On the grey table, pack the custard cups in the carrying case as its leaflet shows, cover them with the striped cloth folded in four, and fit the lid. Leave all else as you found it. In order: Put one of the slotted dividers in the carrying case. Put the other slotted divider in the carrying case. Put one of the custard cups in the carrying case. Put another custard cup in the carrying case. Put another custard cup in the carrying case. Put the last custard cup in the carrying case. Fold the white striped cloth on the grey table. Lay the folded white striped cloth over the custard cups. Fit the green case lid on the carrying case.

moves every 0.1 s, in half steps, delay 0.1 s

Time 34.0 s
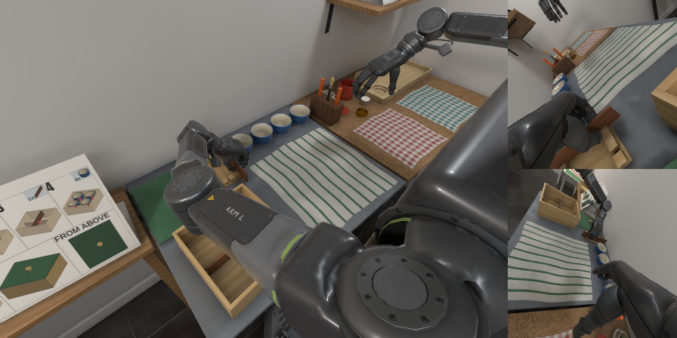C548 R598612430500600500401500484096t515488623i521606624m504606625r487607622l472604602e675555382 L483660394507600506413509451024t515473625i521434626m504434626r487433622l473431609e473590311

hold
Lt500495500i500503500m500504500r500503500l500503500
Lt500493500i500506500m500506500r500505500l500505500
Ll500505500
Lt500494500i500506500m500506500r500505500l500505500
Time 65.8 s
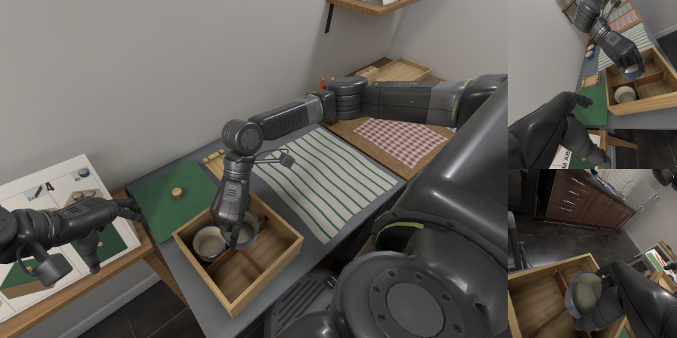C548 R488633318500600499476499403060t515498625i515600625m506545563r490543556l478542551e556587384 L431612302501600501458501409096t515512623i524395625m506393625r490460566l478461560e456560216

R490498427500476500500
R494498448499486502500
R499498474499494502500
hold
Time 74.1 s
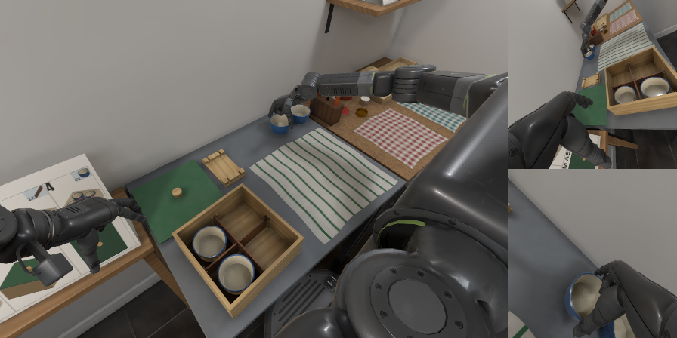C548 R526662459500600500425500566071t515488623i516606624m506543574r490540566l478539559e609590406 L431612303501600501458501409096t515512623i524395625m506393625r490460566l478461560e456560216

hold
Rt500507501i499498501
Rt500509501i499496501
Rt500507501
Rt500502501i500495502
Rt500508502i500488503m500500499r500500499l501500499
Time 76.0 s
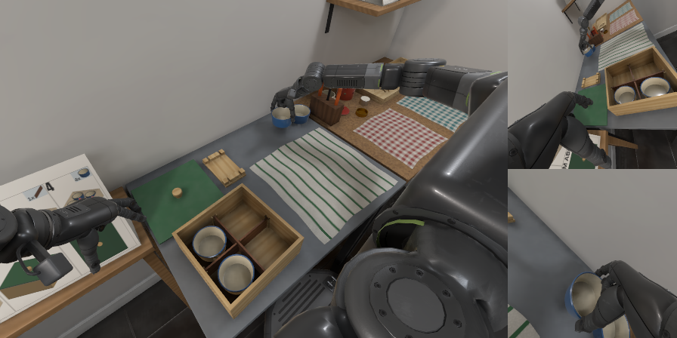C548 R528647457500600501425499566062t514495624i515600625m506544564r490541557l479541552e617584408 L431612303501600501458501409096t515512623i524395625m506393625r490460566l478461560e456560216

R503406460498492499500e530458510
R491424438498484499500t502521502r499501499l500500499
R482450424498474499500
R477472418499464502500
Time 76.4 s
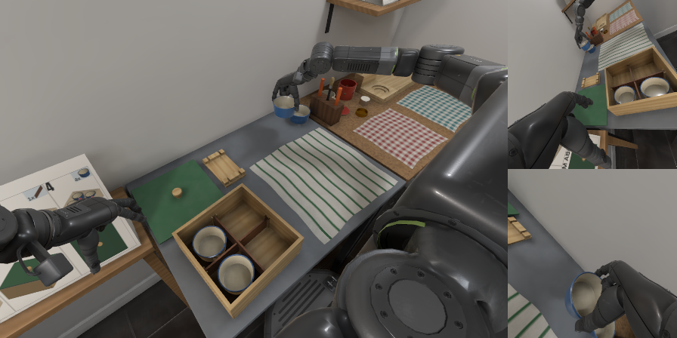C548 R527632448500600500421500561062t515495624i515600625m506545563r490542556l478542551e621578409 L431612303501600500458501409096t515512623i524395625m506393625r490460566l478461560e456560216

R475488421499460502500
R474498425500460500500
R473500427500460500500
R476500429498460499500
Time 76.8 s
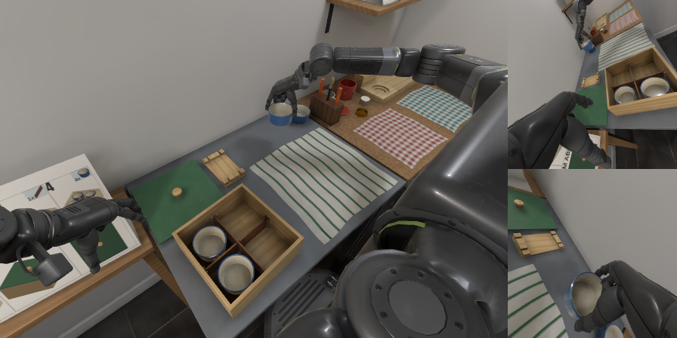C548 R521631432500600500407500537062t515495625i515600625m506545563r490542556l478542551e621578409 L431612303501600501458501409096t515512623i524395625m506393625r490460566l478461560e456560216

R476500432497460500500
R477498435499460502500e482500501
R479500439499462502500e479500502
R480498440500460500500
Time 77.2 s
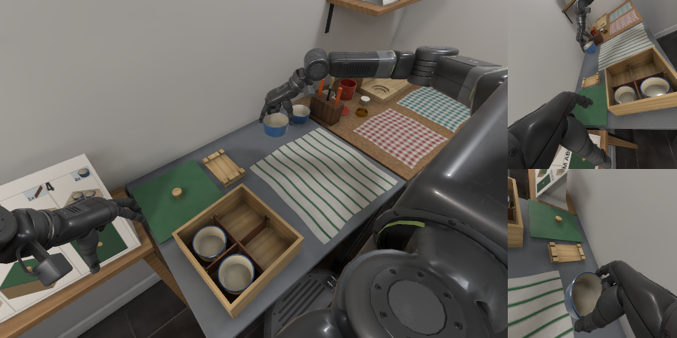C548 R516631419500600500400500510062t515495625i515600625m506545563r490542556l478542551e618579410 L431612303501600501458501409096t515512623i524395625m506393625r490460566l478461560e456560216

R480500440500460500500
R480498440500460500500
R480498440499460502500
R481498443499462502500
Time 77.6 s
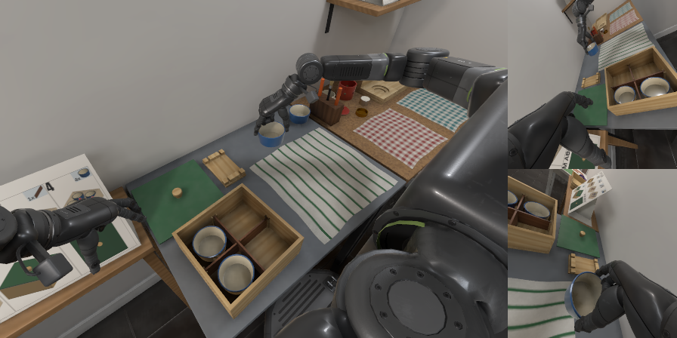C548 R511632407500600500402500481062t515495625i515600625m506545563r490542556l478542551e613580410 L431612303501600500458501409096t515512623i524395625m506393625r490460566l478461560e456560216

R481500443500460500500
R481500443500460500500
R481500443500460500500
R481498443500462500500
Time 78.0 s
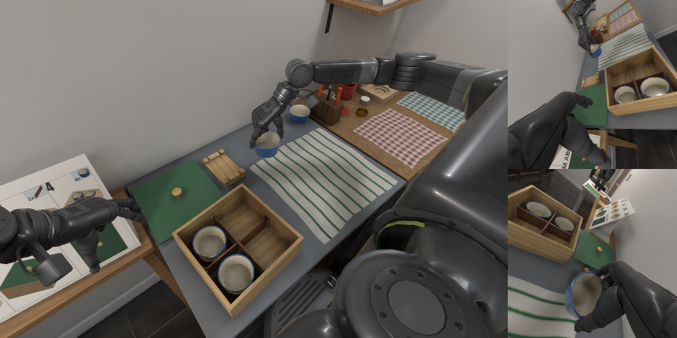C548 R507632395500600500411500455062t515495625i515600625m506545563r490542556l478542551e606582409 L431612303501600501458501409096t515512623i524395625m506393625r490460566l478461560e456560216

R482498441500462500500
R482498441499460502500e452502491
R480498440499460502500
R479498442500460500500
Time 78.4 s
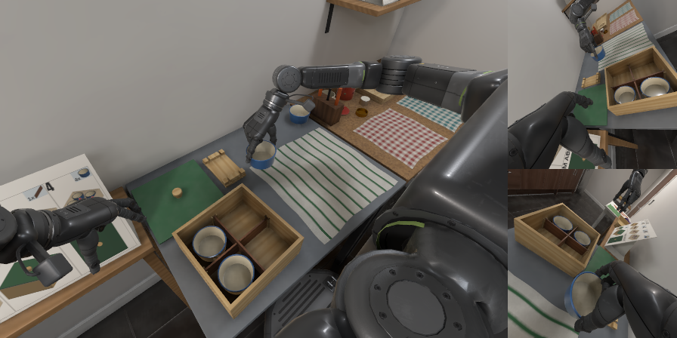C548 R502632383500600500427500432062t515495625i515600625m506545563r490542556l478542551e596584407 L431612303501600501458501409096t515512623i524395625m506393625r490460566l478461560e456560216

R479498439500460500500
R478500436500460500500
R478500436500462500500
R478498433500460500500t500521502r500501500
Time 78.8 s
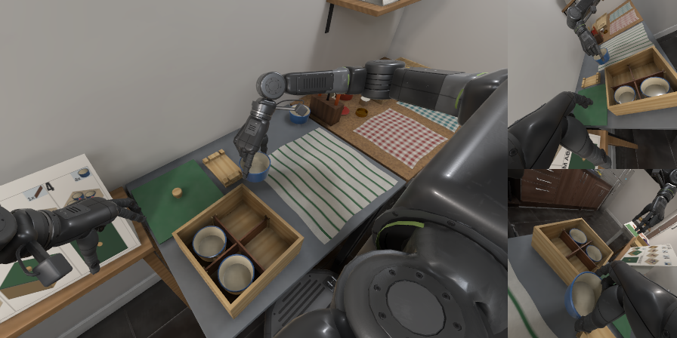C548 R497633370500600500449500414062t515495625i515600625m506545563r490542556l478542551e585585403 L431612303501600501458501409096t515512623i524395625m506393625r490460566l478461560e456560216

R477498430500460500500
R475500426500462500500e429496464
R474500425500462500500e429494459
R474498425500464500500e429494454
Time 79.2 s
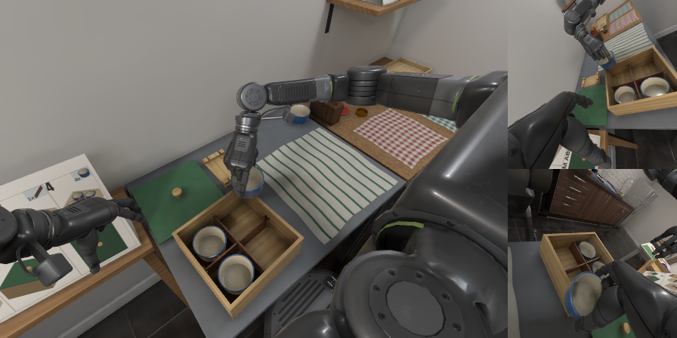C548 R492633356500600500474500403062t515495625i515600625m506545563r490543556l478542551e572585397 L431612303501600500458501409096t515512623i524395625m506393625r490460566l478461560e456560216

R478498433500468500500
R483498447500476500500
R490498467499486502500
R498498486
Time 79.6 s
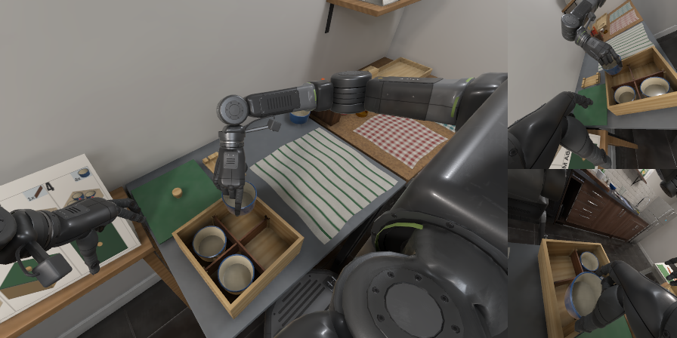C548 R487634343501600500495500400062t515495625i515600625m506545563r490543556l478542551e560585388 L431612302501600501458501409096t515512623i524395625m506393625r490460566l478461560e456560216

hold
R503496500
R503496500
R503498500
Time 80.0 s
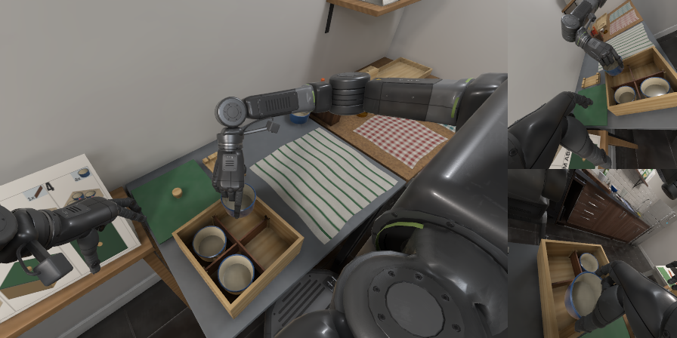C548 R487634343500600500496500400062t515495625i515600625m506545563r490543556l478542551e558585387 L431612303501600501458501409096t515512623i524395625m506393625r490460566l478461560e456560216

R504512498
R506530499
R506550499
R504562501
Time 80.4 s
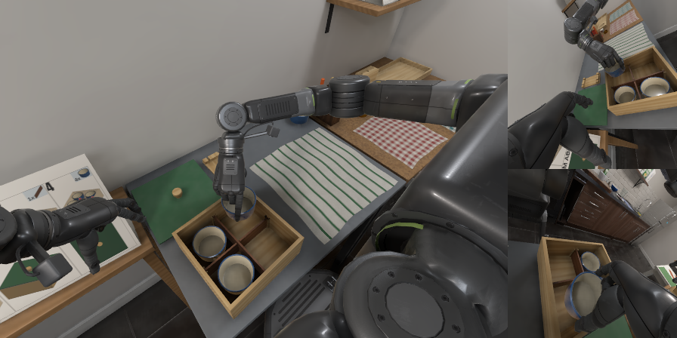C548 R487638342500600500495500400062t515495625i515600625m506545563r490543556l478542551e559586387 L431612303501600501458501409096t515512623i524395625m506393625r490460566l478461560e456560216

R503570500
R503570500e497526480
R503558500502500501500
R503546500
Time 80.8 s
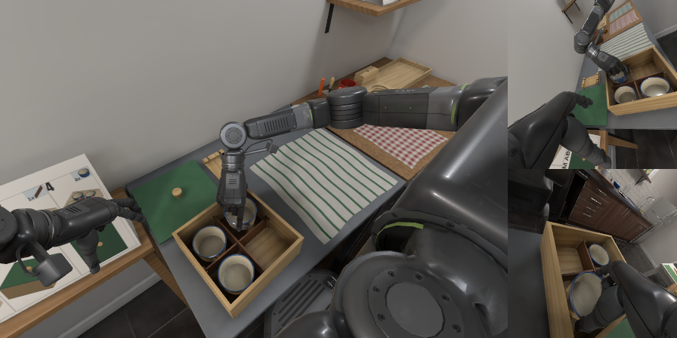C548 R487652342500600500495500400062t515495625i515600625m506545563r490543556l478542551e559593383 L431612303501600501458501409096t515512623i524395625m506393625r490460566l478461560e456560216

R503534500
R503524500
R503512500
hold
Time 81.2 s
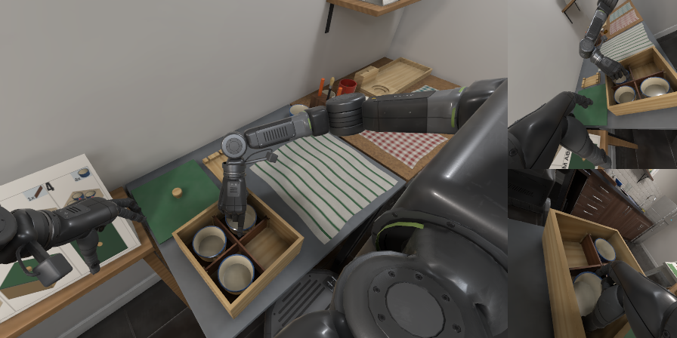C548 R487659342500600500495500400062t515495624i515600625m506545563r490543556l478542551e559596381 L431612303501600501458501409096t515512623i524395625m506393625r490460566l478461560e456560216

hold
Rt501511502i500491502
R503498500t501500500i500499500
Rt500499500i500501500
R503494500t500499500i500501500
R503478500t499499500i500501500
R503456500t499499500i500501500
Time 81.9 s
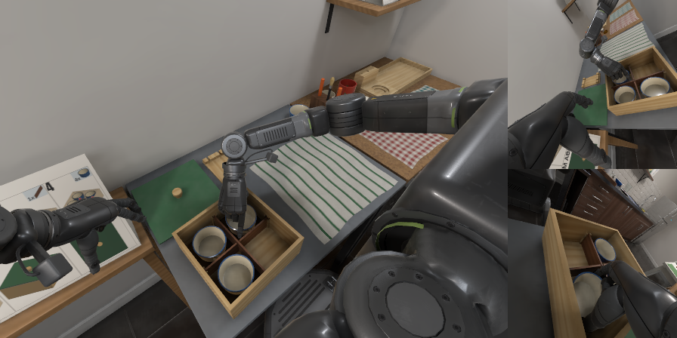C548 R487659342500600500495500400067t515492624i515603625m506545563r490543556l478542551e559596381 L431612303501600501458501409096t515512623i524395625m506393625r490460566l478461560e456560216

R502428501t500495499i500503499m500499504r500498503l500499503
R503408502t500496499m500498507r500497504e498458526
R505400506m500499509r500499505l501498506e497450528
R512408514500504500500r500499503l501499503
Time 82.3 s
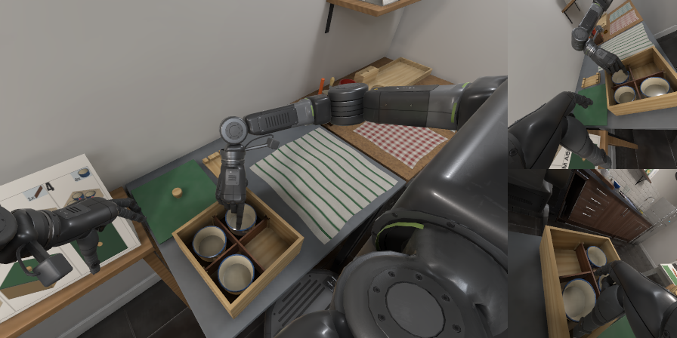C548 R487644343500600500495500400071t515488623i515605624m506543568r490541559l478541553e559591385 L431612303501600501458501409096t515512623i524395625m506393625r490460566l478461560e456560216

R522432537498512499500m500501504
R533460560498522499500m500501503r500500502l500500502
R541482579500532500500m500500502r500500502
R545494584500538500500
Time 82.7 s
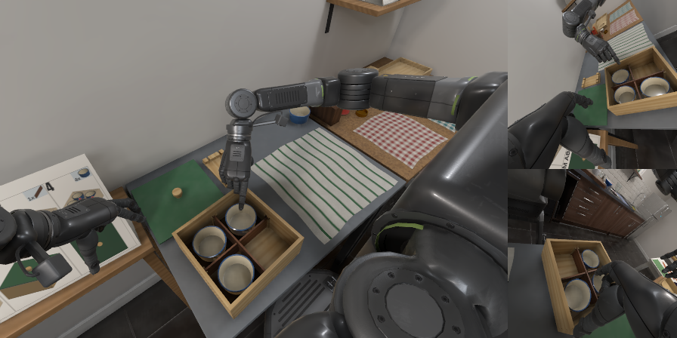C548 R492632351500600500485500401072t515488623i515606624m506544574r490540562l478540557e565585393 L431612302501600501458501409096t515512623i524395625m506393625r490460566l478461560e456560216

R546500582500540500500r500500502l500500502e581498546
R542502577500540500500r500500502e578494539
R539500575500540500500r500500502
R539500572500542500500r500500502l501500501
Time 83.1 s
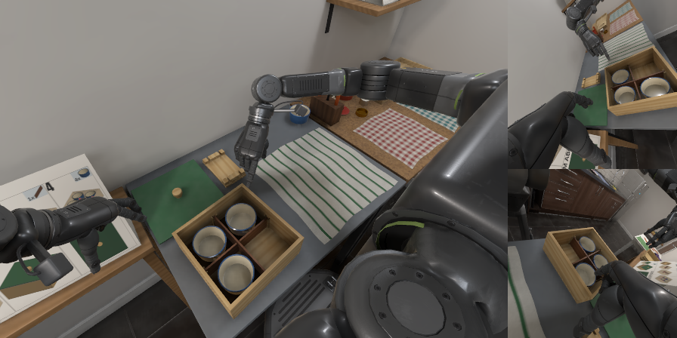C548 R500632368500600500458500409072t515488623i515606624m506543574r490540565l478539559e582584402 L431611303501600501458501409096t515512623i524395625m506393625r490460566l478461560e456560216

R538500569500540500500
R538500569500540500500
R537500568500540500500
R536500565500542500500
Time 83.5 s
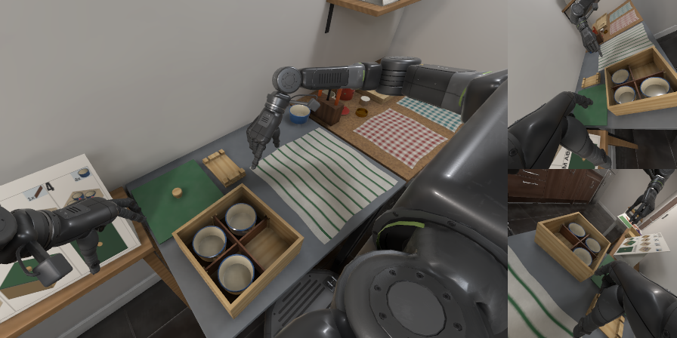C548 R508633384500600500431500428072t515488623i515606624m506543574r490540566l479539560e600584407 L431612303501600501458501409096t515512623i524395625m506393625r490460566l478461560e456560216

R535500564500540500500
R535500564500540500500e554486508
R533500563500540500500
R533500563500540500500
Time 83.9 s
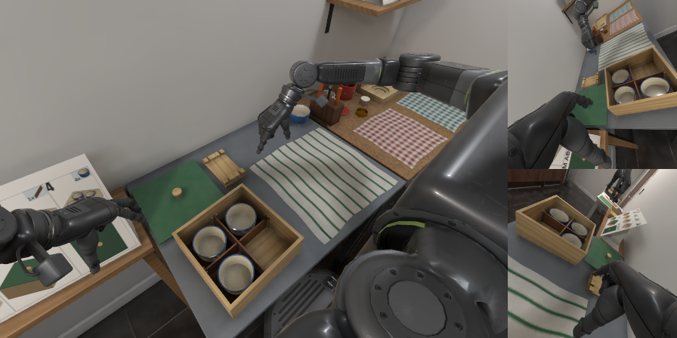C548 R514633395500600500415500447072t515488623i515606624m506543574r490540566l479539560e609583409 L431612303501600501458501409096t515512623i524395625m506393625r490460566l478461560e456560216

R534500561500540500500
R534500561500540500500
R533500563500542500500
R533500563502542501500
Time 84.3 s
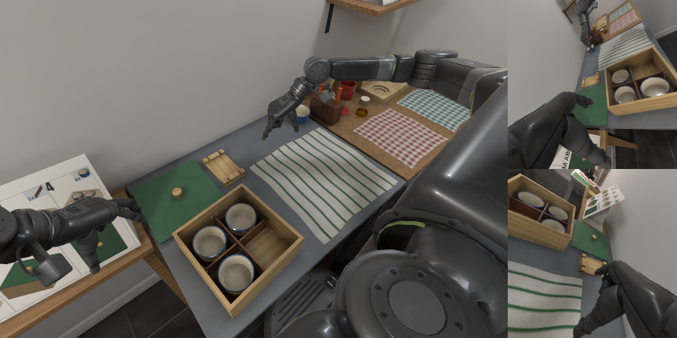C548 R520633408500600499404500473072t515488623i515606624m506543574r490540566l479539560e619581409 L431612303501600501458501409096t515512623i524395625m506393625r490460566l478461560e456560216

R533498563502540501500
R534498561500540500500
R535500564500540500500
R535500564500540500500e527486498
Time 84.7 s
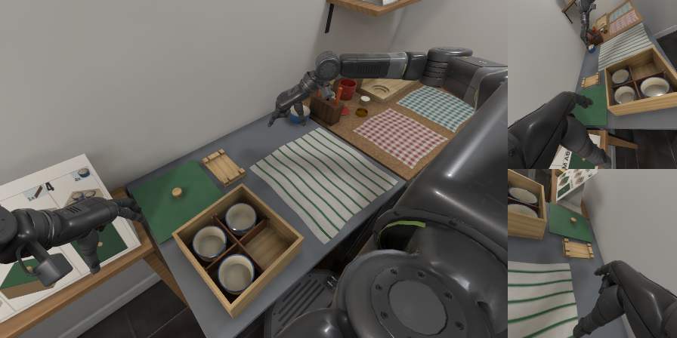C548 R527634421500600499400500502072t515488623i515606624m506543574r490540566l479539560e626579408 L431612303501600501458501409096t515512623i524395625m506393625r490460566l478461560e456560216

R535500564501540498500
R535500567501540498500
R537502568500540500500
R537500568502540501500
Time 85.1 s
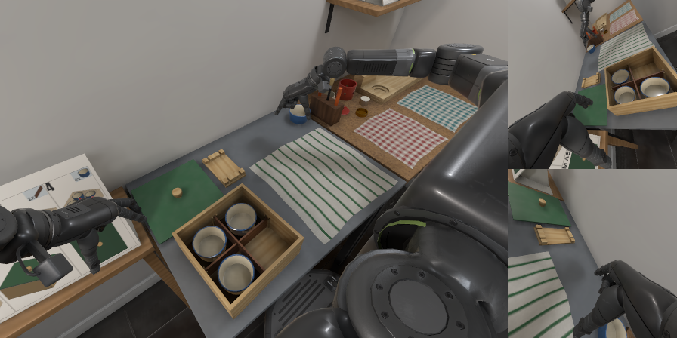C548 R533634434501600500405501530072t515488623i515606624m506543574r490540566l479539560e631577408 L431612303501600501458501409096t515512623i524395625m506393625r490460566l478461560e456560216

R539500572502542501500
R539500575500542500500
R541502579500540500500
R541502581501540498500
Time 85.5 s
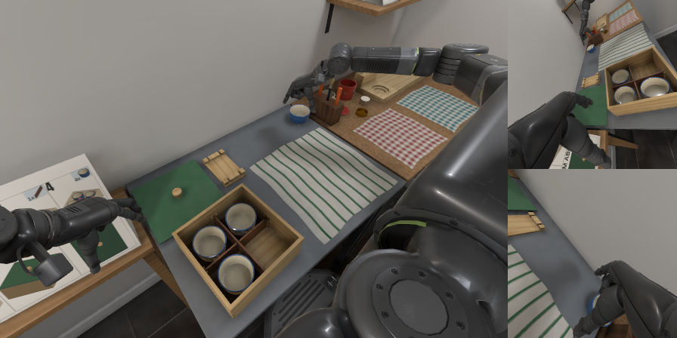C548 R541634449500600499418500557072t515488623i515606624m506543574r490540566l479539560e634577407 L431612303501600501458501409096t515512623i524395625m506393625r490460566l478461560e456560216

R541512586501540498500
R535526589500538500500e475504506
R523548582500526500500
R510560570503512500500
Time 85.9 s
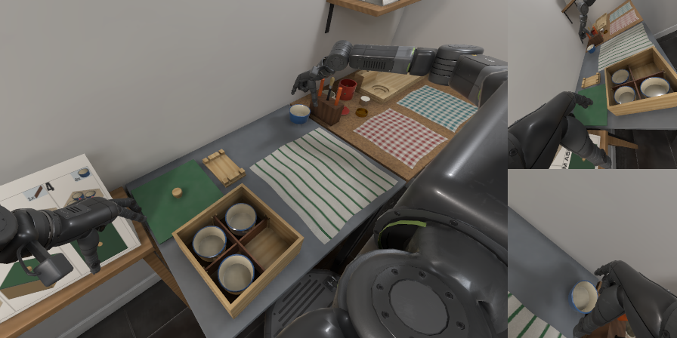C548 R549639467500600499436501577072t515488623i515606624m506543574r490540566l479539560e631578408 L431612303501600501458501409096t515512623i524395625m506393625r490460566l478461560e456560216

R498560546
R495548526
R496524509502500501500
R499508502
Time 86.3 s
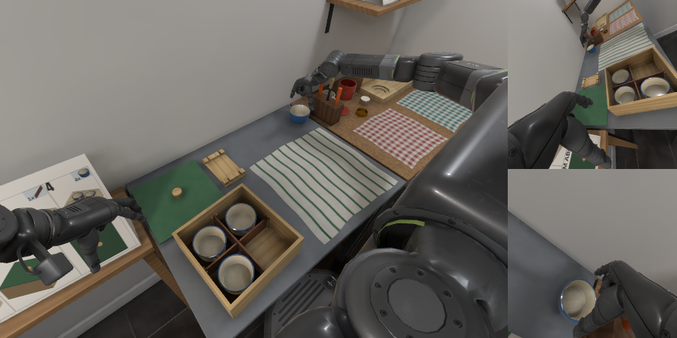C548 R548650476500600499438501578072t515488623i515606624m506543574r490540566l479539560e623583408 L431612303501600500458501409096t515512623i524395625m506393625r490460566l478461560e456560216

hold
hold
hold
hold
R501510498
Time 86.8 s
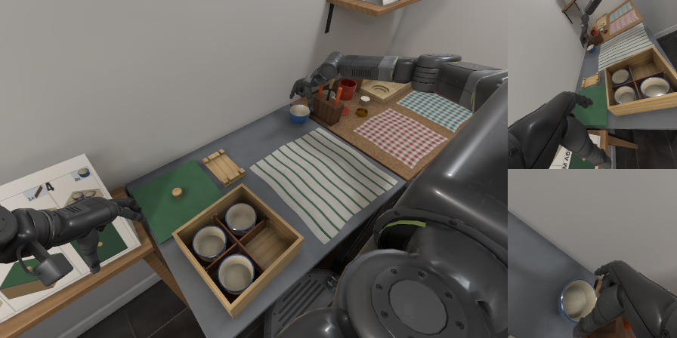C548 R548650476500600500438500579072t515488623i515606624m506543574r490540566l479539560e622583408 L431611303501600501458501409096t515512623i524395625m506393625r490460566l478461560e456560216

R501524498
R501538498
R502540501
R502538501
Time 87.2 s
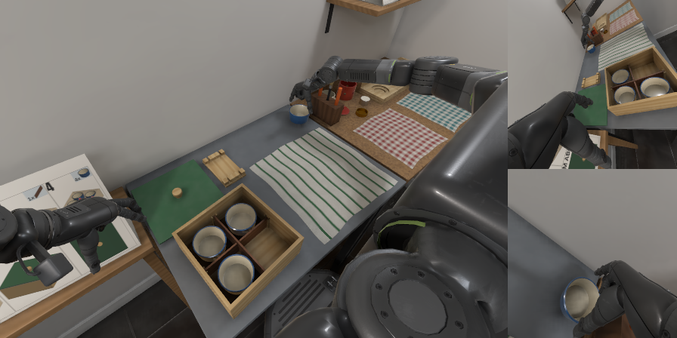C548 R548655476500600500438500578072t515488623i515606624m506543574r490540566l479539560e620585407 L431612303501600501458501409096t515512623i524395625m506393625r490460566l478461560e456560216

R500530500500498500500
R500516500
hold
hold
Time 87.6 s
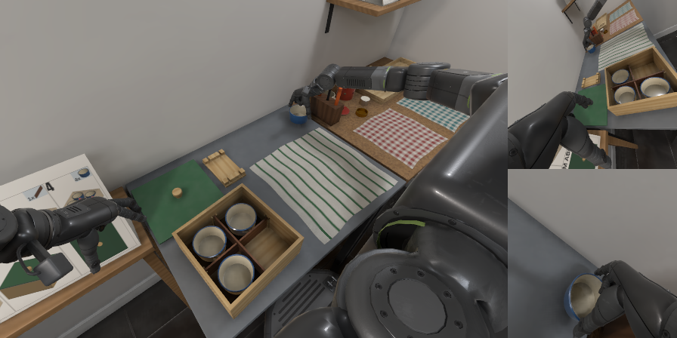C548 R548661476500600500437500578072t515488623i515606624m506543574r490540566l479539560e617588407 L431612303501600500458501409096t515512623i524395625m506393625r490460566l478461560e456560216

R503498500
hold
Rt500504501i500496501
hold
Rt500504501i500496501
Ri500493501
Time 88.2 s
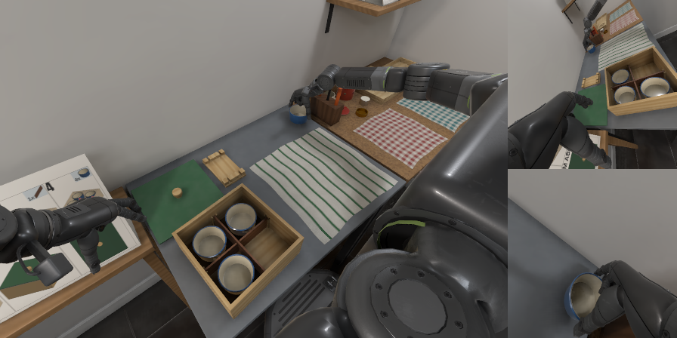C548 R548661476500600500437500578068t515490624i515602625m506543574r490540566l479539560e617589407 L431612303501600500458501409096t515512623i524395625m506393625r490460566l478461560e456560216

Ri500493500
Ri500496500
Rt500510502i500495501m500500499r500500499l500500499
Rt500518503i500489503m500500497r500500497l500500497
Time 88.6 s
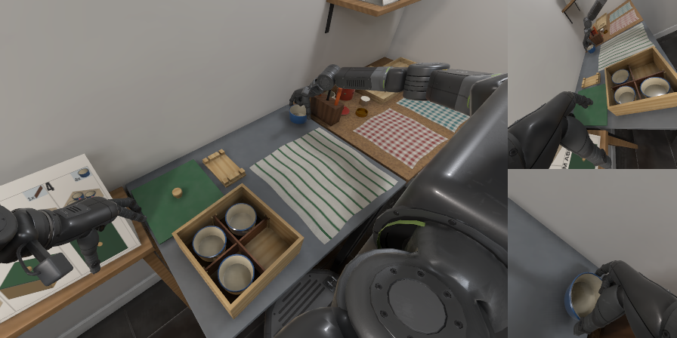C548 R548661476500600500437500578064t515491624i515597625m506543574r490540566l479539560e617589407 L431612303501600500458501409096t515512623i524395625m506393625r490460566l478461560e456560216

Rt500524503i500482503
Rt500520502i500480502m500500497r500500497
Rt501520502i501479502m500500497r500500497l501501498
Rm500500497l501501498
Rm500500497r500500497l501501498
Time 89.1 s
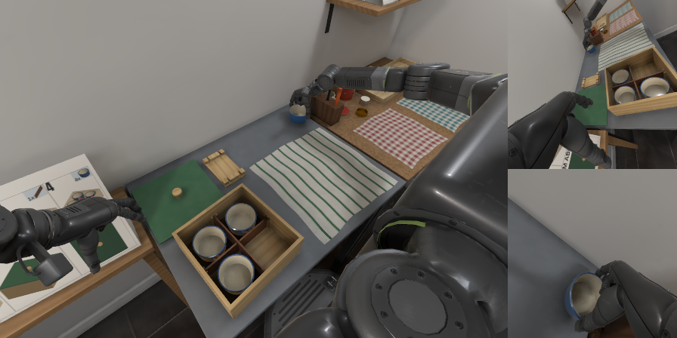C548 R548661476500600500437500578060t515494624i515596626m506543570r490540562l479540556e617589407 L431612303501600501458501409096t515512623i524395625m506393625r490460566l478461560e456560216

Rm500500497r500500497l500500498
hold
R502496497m500500497r500501497l500500498
R504480495
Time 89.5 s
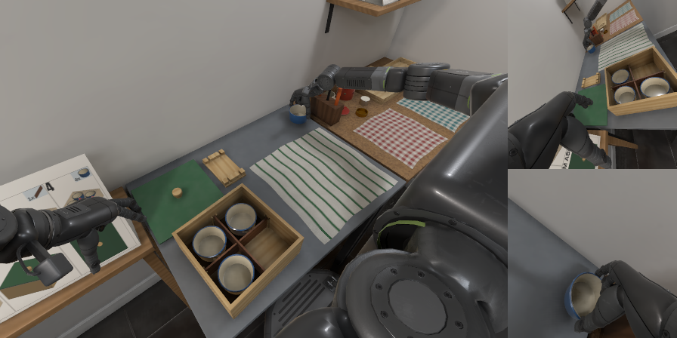C548 R548661476500600500437500578060t515494624i516596626m506544566r490540559l479540554e618588406 L431612303501600501458501409096t515512623i524395625m506393625r490460566l478461560e456560216

R506458492
R510426490m500501498r500501498l500501498
R514406485e547454508
R511394476e547450508
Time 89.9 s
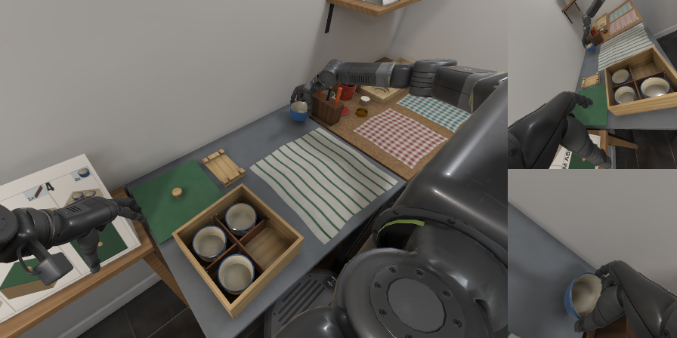C548 R549654475500600500437500578061t515494624i516596626m506544564r490541557l479541552e622585407 L431612303501600500458501409096t515512623i524395625m506393625r490460566l478461560e456560216

R507398460m500501499r499502499e548454503
R499416439500498500500
R489436419500494500500
R476462402498488499500
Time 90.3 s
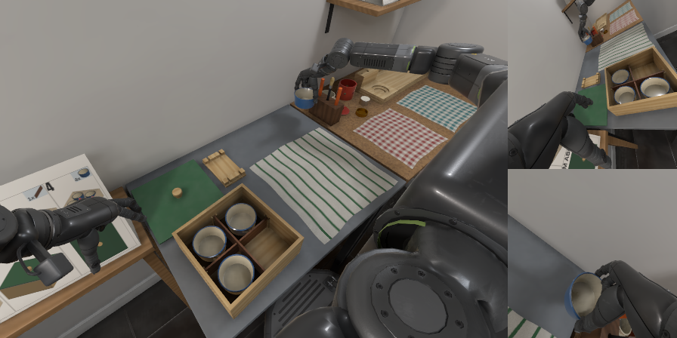C548 R550635467500600500437500578061t515494624i516596626m506545563r490543555l478542551e632576408 L431612303501600500458501409096t515512623i524395625m506393625r490460566l478461560e456560216

R470484390497486500500
R468498386497484500500
R469500389500482500500
R467500387500480500500
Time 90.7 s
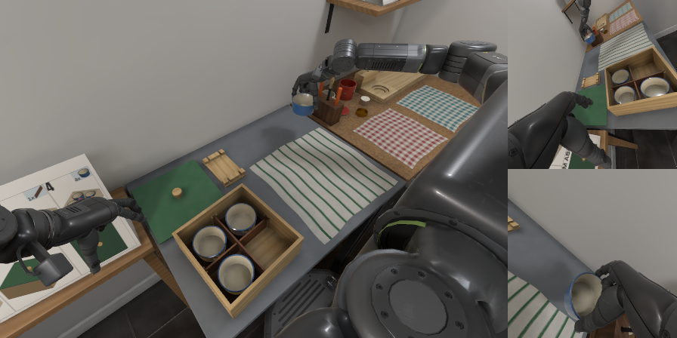C548 R544630446500600500431500572061t515494624i516596626m506545563r490543555l478542551e637575406 L431612303501600500458501409096t515512623i524395625m506393625r490460566l478461560e456560216

R467502387499480502500e492504501
R467500387497480500500
R467500387498480499500
R467502387498480499500
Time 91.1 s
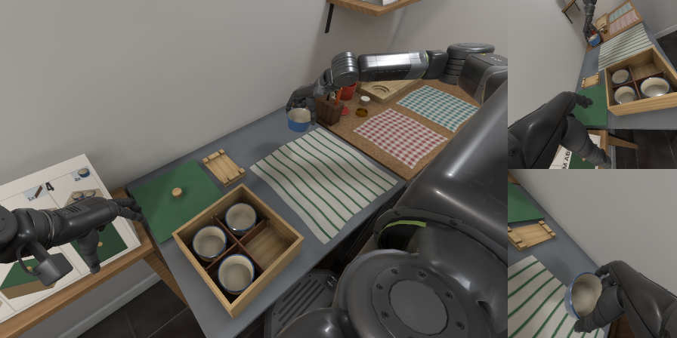C548 R537631424500600500421500562061t515494624i516596626m506545563r490543555l478542551e636577406 L431611303501600501458501409096t515512623i524395625m506393625r490460566l478461560e456560216

R469500389500478500500
R469500389500478500500
R469500389500478500500e451520505
R468500390499478502500e446520505
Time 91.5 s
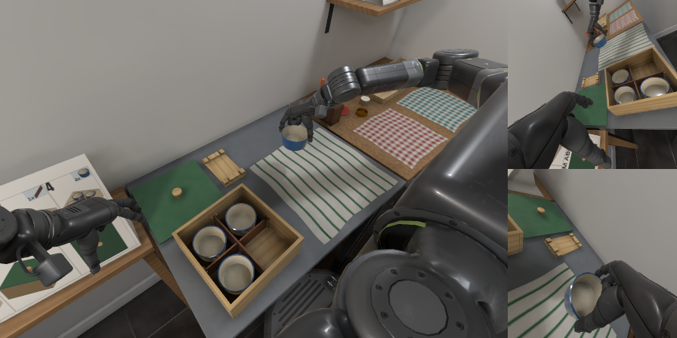C548 R531631400500600500413500549061t515494624i516596626m506545563r490543555l478542551e629581407 L431612303501600501458501409096t515512623i524395625m506393625r490460566l478461560e456560216

R468500390499478502500e436522502
R469500389498478499500
R469500389498480499500
R469500389500480500500
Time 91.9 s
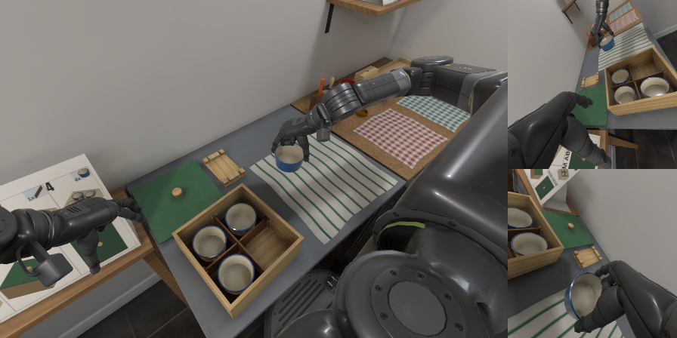C548 R524632378500600500406500535061t515494624i516596626m506545563r490543555l478542551e617586408 L431612302501600501458501409096t515512623i524395625m506393625r490460566l478461560e456560216

R469502389499480502500t502521502i499481501
R469500389499480502500e408526476
R470500390500480500500e404522470
R469500389500482500500e401522462
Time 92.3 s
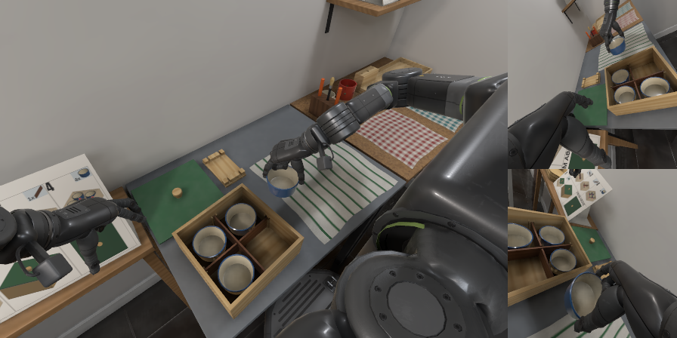C548 R517633355500600500402500522061t516495625i514596625m506545563r490543555l478542551e599592404 L431612302501600501458501409096t515512623i524395625m506393625r490460566l478461560e456560216

R469500392500484500500e402524454
R470500394499486502500t499520502i501481502e409522449
R474500402499486502500
R481498426500490500500
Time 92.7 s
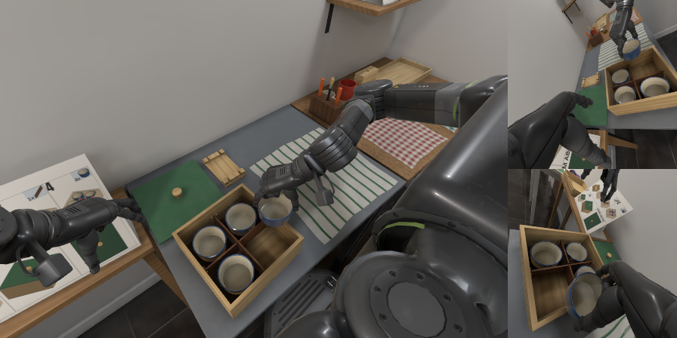C548 R509633330500600500400500509061t516495625i514596625m506545563r490543555l478542551e576598393 L431612302501600501458501409096t515512623i524395625m506393625r490460566l478461560e456560216

R489498449500494500500
R495498476
hold
R502496501
